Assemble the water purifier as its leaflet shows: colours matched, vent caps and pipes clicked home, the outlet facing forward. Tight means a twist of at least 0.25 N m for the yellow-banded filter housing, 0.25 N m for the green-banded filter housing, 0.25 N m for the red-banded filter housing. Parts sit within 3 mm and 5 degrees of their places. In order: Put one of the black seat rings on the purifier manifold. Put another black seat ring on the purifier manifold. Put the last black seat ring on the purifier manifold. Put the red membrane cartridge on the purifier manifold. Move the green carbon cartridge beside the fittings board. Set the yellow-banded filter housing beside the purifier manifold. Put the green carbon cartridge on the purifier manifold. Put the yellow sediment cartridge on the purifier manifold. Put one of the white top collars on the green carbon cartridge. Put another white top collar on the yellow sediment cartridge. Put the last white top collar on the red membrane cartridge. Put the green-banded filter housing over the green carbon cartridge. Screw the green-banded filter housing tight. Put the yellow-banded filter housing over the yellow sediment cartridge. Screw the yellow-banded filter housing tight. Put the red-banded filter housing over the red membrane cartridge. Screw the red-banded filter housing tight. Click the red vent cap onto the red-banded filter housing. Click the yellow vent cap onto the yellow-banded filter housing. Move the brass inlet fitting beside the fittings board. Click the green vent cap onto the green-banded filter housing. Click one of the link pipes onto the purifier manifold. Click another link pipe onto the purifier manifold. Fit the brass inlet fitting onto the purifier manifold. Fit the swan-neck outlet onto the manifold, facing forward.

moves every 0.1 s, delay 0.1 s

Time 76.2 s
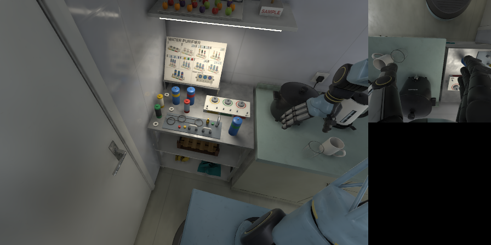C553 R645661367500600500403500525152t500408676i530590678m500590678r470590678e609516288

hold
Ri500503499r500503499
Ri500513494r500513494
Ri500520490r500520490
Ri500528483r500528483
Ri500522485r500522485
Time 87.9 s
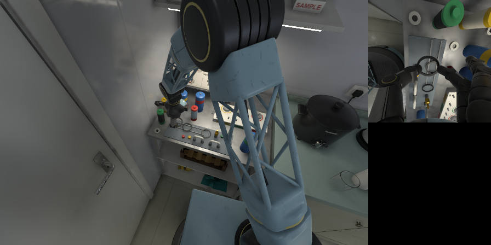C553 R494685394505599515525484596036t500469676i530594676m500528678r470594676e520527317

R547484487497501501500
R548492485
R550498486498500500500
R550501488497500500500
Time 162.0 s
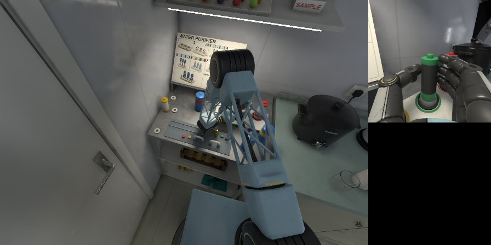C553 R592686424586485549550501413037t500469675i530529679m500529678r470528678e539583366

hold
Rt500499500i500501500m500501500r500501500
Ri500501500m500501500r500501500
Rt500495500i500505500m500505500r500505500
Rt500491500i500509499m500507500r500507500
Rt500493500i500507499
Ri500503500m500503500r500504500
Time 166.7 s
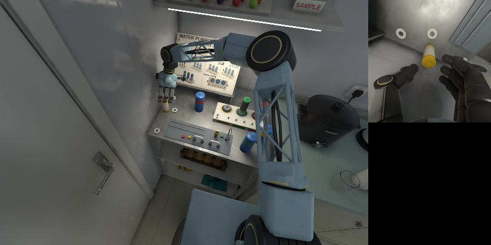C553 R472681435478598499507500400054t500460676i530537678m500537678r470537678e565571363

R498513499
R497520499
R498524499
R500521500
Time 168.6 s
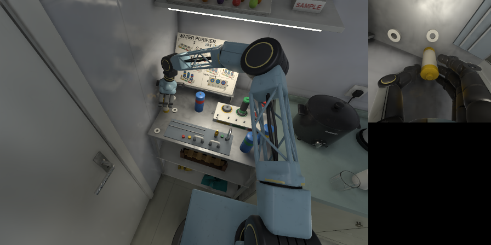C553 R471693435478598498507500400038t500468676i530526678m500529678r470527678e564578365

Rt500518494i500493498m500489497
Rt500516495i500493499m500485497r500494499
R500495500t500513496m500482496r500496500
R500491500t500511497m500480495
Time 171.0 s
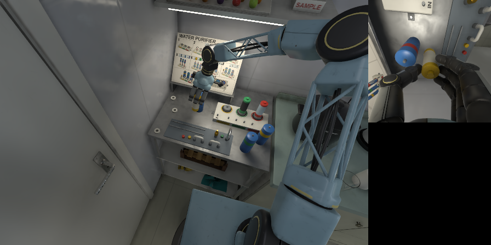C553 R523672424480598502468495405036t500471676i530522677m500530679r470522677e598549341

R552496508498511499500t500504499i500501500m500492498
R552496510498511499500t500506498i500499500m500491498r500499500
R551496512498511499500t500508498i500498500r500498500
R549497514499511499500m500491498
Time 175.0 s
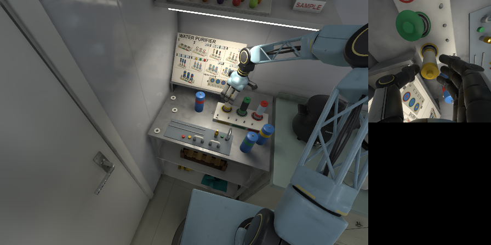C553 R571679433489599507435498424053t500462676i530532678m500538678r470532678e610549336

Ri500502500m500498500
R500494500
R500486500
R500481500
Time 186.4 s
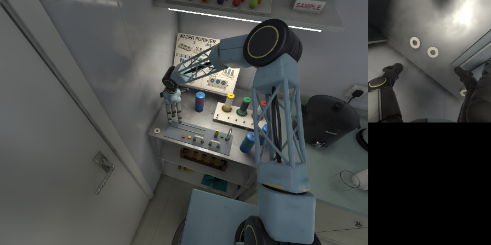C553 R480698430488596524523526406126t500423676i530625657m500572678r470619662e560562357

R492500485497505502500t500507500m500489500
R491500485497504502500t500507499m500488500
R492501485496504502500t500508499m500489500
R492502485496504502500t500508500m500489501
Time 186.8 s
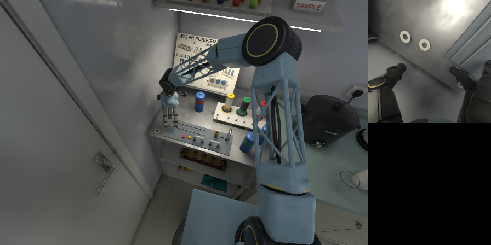C553 R476698424487597521515523404105t500431676i530625657m500559678r470619662e559560356

R492502485497504502500t500509500m500489499
R492501485497505502500t500509500m500488493
R492501485497505502500t500510500m500488488
R492501485497504502500t500510500m500489485
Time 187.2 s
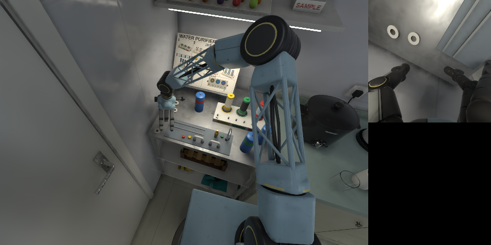C553 R472699417486598517508518402080t500440676i530625657m500544674r470619662e557559356

R492501485496504502500t500509500m500490488
R492500486496504502500t500509497m500496493
R493501486497505502500t500510492m500497498
R492502485497505501500t500511487
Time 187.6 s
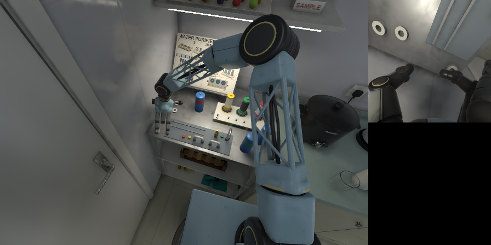C553 R469699410484598513501513401059t500451675i530625657m500533660r470619662e556558355

R492502485497504501500t500511485
R492501486497504502500t500509490m500499500
R493501485496504502500t500504501i500497502m500494498r500505496
R492502485496504501500t500496504i500499500m500500499r500506495
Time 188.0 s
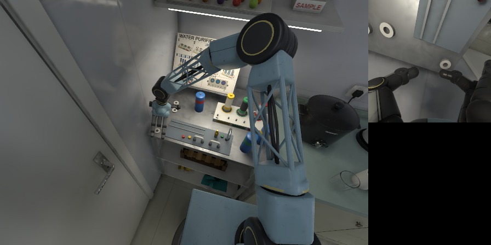C553 R465700404482598510493509401044t500464659i530625657m500532660r470619662e554557355

R492504486497505501500t500498499i500501500m500501500
R493506486497504501500t500502496
R493507487497504501500t500503498i500500501m500496499r500500499
R493509488497504501500t500506499i500495505m500488496r500496503
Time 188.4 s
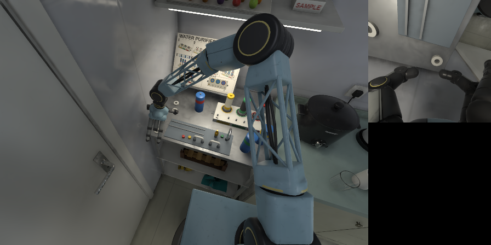C553 R462702398482598506487504401044t500464659i530625657m500531660r470624658e552557355

R493510488497503501500t500501499i500500501m500501501r500501499
R496511491498502501500t500501499i500501499m500505502
R498512495499501501500
R499509497t500500499
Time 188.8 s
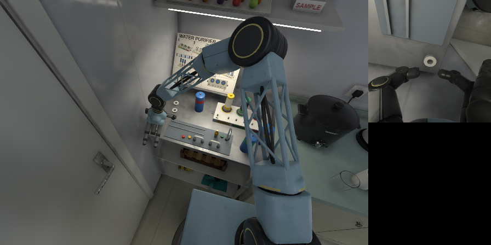C553 R459707393480598504482500402040t500466659i530623659m500530660r470625657e549559356

Ri500502498
hold
hold
R502509501i500503497
R503517501500501500500
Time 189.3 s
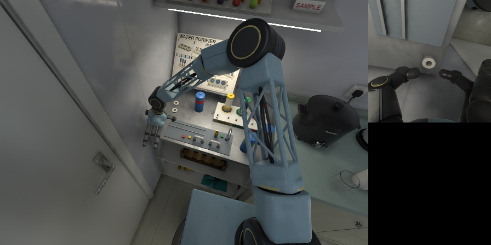C553 R459709393480598504482500402042t500467658i530622659m500531660r470625657e549560356

R502517500
R501512499
R501507499
R500502500
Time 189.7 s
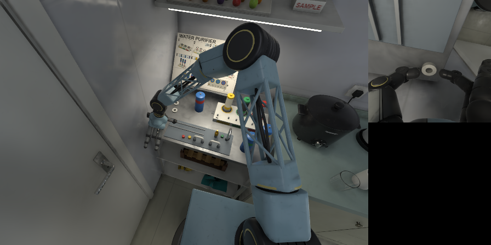C553 R460715393480598504481500402042t500467658i530622659m500531660r470625657e547564358

hold
hold
R500500500t500502500i500502498m500498500
Rt500506500m500495500
Rt500509500m500491500
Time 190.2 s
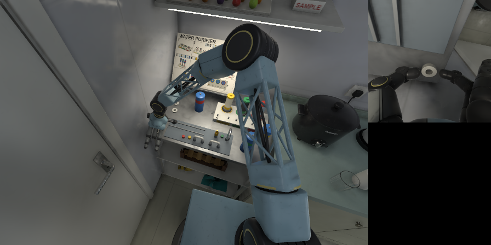C553 R460716393480598504481500402041t500467658i530622659m500531660r470625657e546564358

Rt500511500m500489500
Rt500510500m500493500
Rt500497500m500498499
Rt500498498i500501499m500494496r500496503
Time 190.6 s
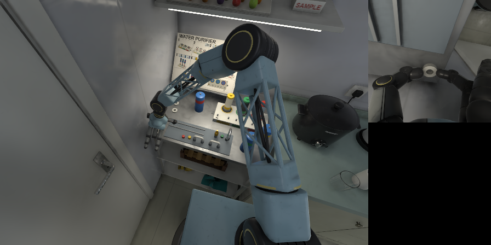C553 R460716393480598504481500402027t500475659i530621660m500525661r470625657e546564358

Ri500499501r500494505
R500500500t500502498i500498502m500493497r500493506
R500495500i500498502m500495499r500493506
R500491500i500498502r500492506
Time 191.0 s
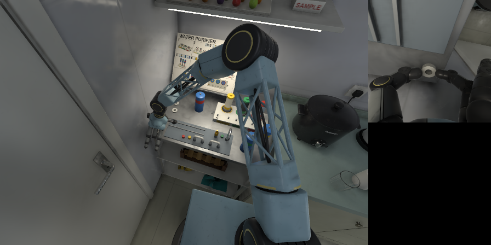C553 R460716393480598504481500402027t500472657i530620662m500522659r470620661e546564358

Rt500504499i500497502r500495504
R501498500t500505499i500497502m500495499r500496503
Rt500506498i500497502m500494498r500495503
Rt500506498i500493505m500493498r500496502
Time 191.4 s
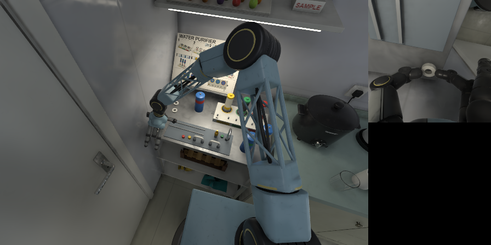C553 R460713393480598504481500402026t500472658i530616664m500522660r470613667e547563357

R501498500t500507497i500492505m500491497r500495503
R508494500i500492505m500490496r500493504
R518488500500502500500t500507497i500493505r500492505
R531483500501504499500i500492505r500492504
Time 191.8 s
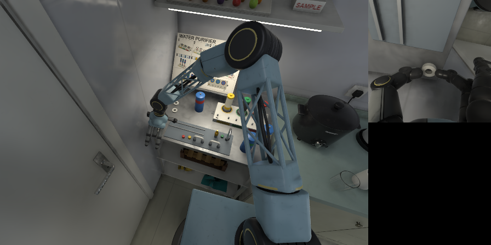C553 R462712393480598504481500402026t500473658i530608670m500522660r470607670e549562357

R540482499501504499500
R547482500501505499500i500499501r500496502
R550483500500505499500i500499500r500496502e535480484
R550484500500505500500i500500499e536482484
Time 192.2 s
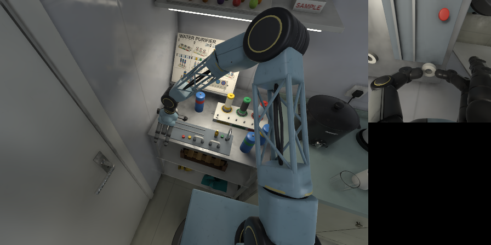C553 R478705393482598507475502403025t500473658i530602674m500522660r470599674e559551351

R550485500501505500500i500502498r500497501e533481482
R549484501501506499500i500498501
R549484501500506499500i500495502
R550484503500505499500
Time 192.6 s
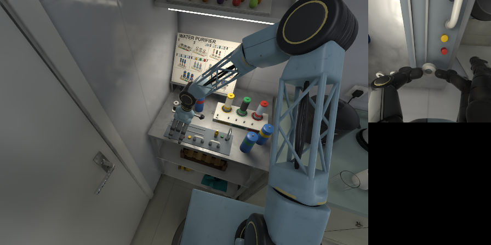C553 R500698393483598510467504406025t500473658i530602673m500522660r470595676e573542343

R550485505501505499500
R549485507501506499500i500497501
R548484508500506499500
R549484510501505500500
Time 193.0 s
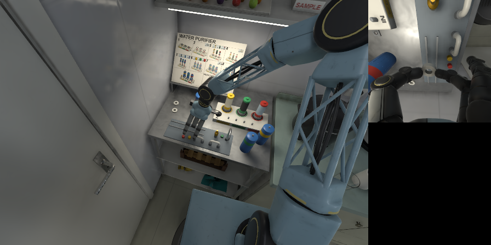C553 R522691396485598513459505409025t500473658i530596676m500522660r470594676e587536334

R549485511501505500500
R547485513501506500500
R547484516501506499500
R547484517501505499500
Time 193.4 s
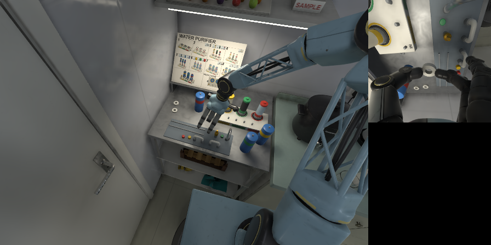C553 R543684401486598515451506413025t500473658i530594676m500522660r470594676e600533325

R546484518501505500500
R546485519501506500500
R546485521502506500500
R545485521502506500500
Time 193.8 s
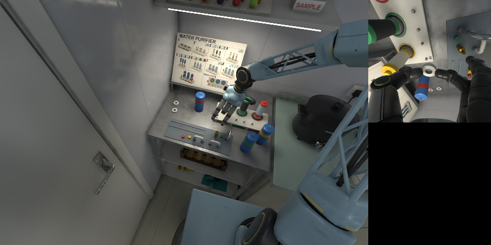C553 R563677409487598518444508417025t500473658i530594676m500522660r470594676e610533318

R545486520501505500500
R544487520501505499500
R541488519502505499500
R533491515502504500500
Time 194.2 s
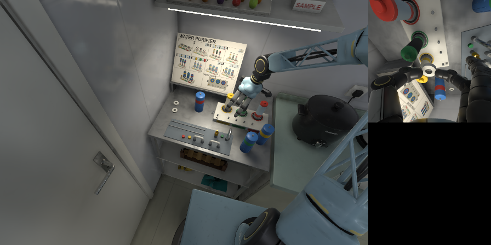C553 R583670418489597520438509422025t500473658i530594676m500522660r470594676e618536315

R524496510501503500500
R512505506
R503511502
R500508500
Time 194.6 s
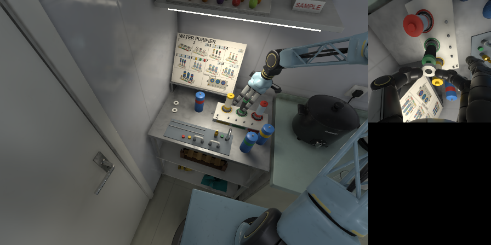C553 R594669423489597522435510425025t500473658i530594676m500522660r470594676e623538314

hold
hold
R500500500
R500501501
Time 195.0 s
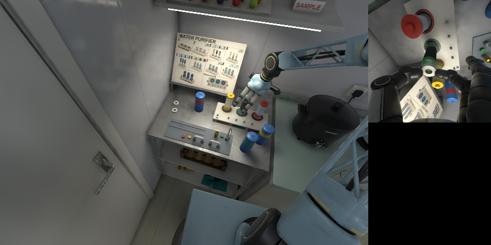C553 R594671423490597523435511425025t500473658i530594676m500522660r470594676e623539315

R499505503
R499509505499501499500
R499511504
R499509501
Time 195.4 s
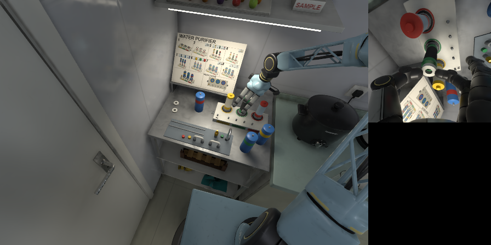C553 R594673424491597522434510425025t500473658i530594676m500522660r470594676e622540317

R501505499
hold
hold
Rt500506497m500493497
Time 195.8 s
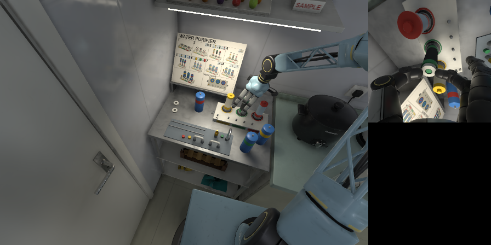C553 R594676425491597522434511426025t500473658i530594676m500522660r470594676e622541318

Rt500502499m500497499
Rt500499500m500501500
hold
Rt500499500m500501500
Rt500498500m500501500
Rt500496500m500504500
Rt500492501i500510495m500509500r500510495
Rt500494500i500517491r500519489
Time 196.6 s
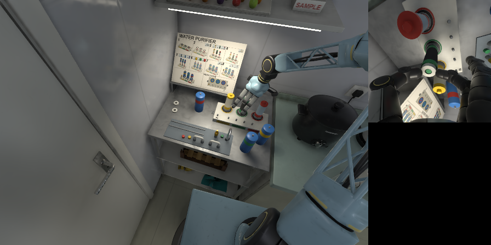C553 R594676425491597522434511426030t500471658i530594676m500524660r470594676e622541318

Rt500497500i500517491r500520488
Ri500516489m500502500r500519487
Ri500514490r500513491
R500499500i500511491r500508494
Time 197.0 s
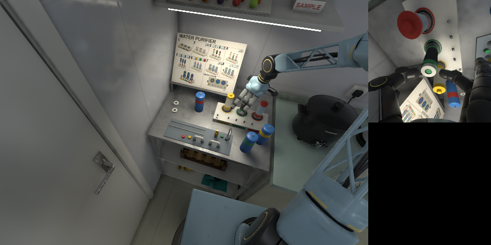C553 R594676425491597522434511426042t500466658i530612666m500532660r470615664e622541318

R500490500i500507494r500504497
R499482500r500501499
R496481499499503501500i500505496r500503497
R492486498499507502500i500505496r500502498
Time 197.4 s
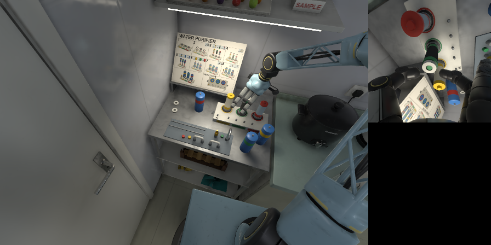C553 R593672425491597522434511426042t500466658i530620661m500532660r470623659e622539317

R482492498498515503500
R473497495496522504500i500503497r500503497
R466501495495527504500
R463504495495530505500
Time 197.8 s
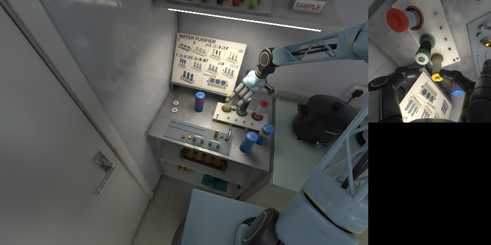C553 R586668423491597520419505441042t500466658i530624658m500532660r470622659e614535317

R462505494496531505500
R462506493495531504500
R462506494495531504500
R462507495496531504500
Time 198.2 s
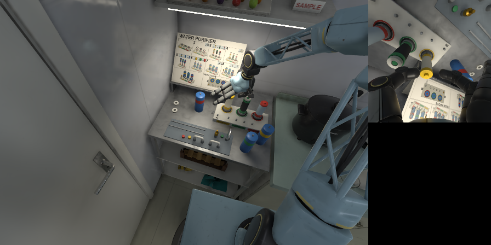C553 R570670421493598517401495485042t500466658i530625657m500532660r470622659e598530322

R463507496496531504500
R463507496496532504500
R463507498496532504500
R463507500496531503500
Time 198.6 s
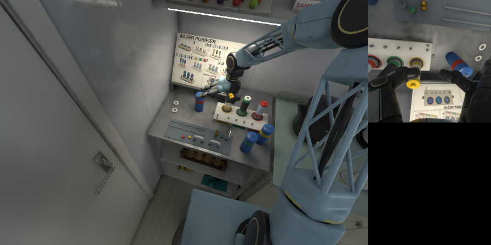C553 R553673419494599514406490533042t500466658i530625657m500532660r470622659e582528326

R463507502496531503500
R463507503496531502500
R464507505497531502500
R463507506497531502500
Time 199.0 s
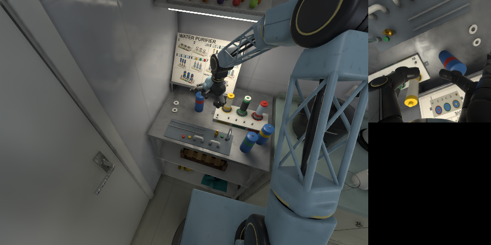C553 R537676419496599510433489574042t500466658i530625657m500532660r470622659e566530331

R464507508497532502500
R464507509497532502500
R464507510497531501500
R464507512498531501500
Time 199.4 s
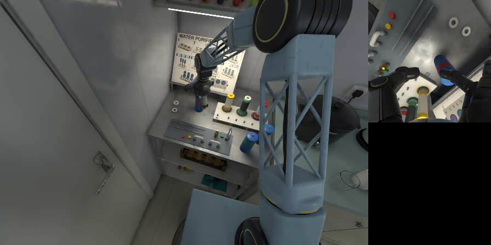C553 R521680422497600507477492597042t500466658i530625657m500532660r470622659e551534335

R464508513498532501500
R465510513498532500500
R465513514498531500500
R464517514498531500500
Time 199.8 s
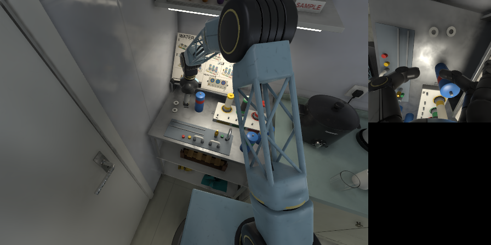C553 R505683428498600504525497597042t500466658i530625657m500532660r470622659e534542340

R466524514498531500500
R468531513499529500500
R474537510499523499500
R482538507500516499500
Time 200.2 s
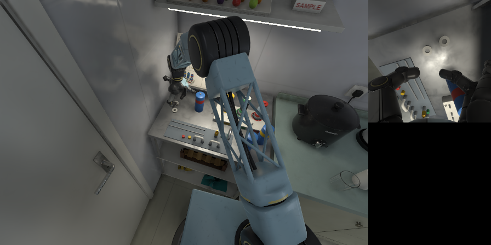C553 R490694433500600500567500575042t500466658i530625657m500532660r470622659e519555345

R491532504501508500500
R498522501501503501500
R501510500
R501503499
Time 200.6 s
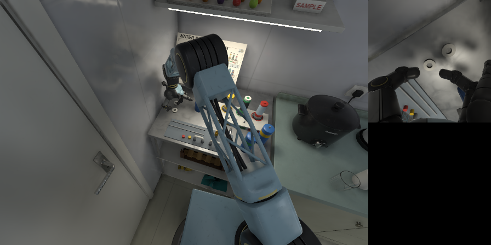C553 R485707436500600500578500563042t500466658i530625657m500532660r470622659e513566349

hold
R500499500
R500501500
R501509499500499500500
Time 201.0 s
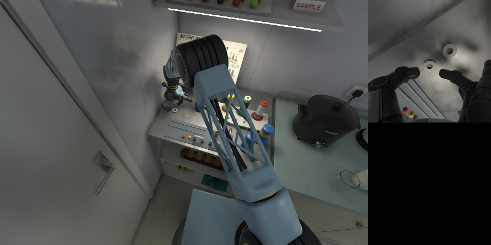C553 R485708436500600500578500563042t500466658i530625657m500532660r470622659e513566350

R502517499
R502518499500499500500
R501513499
R501506499
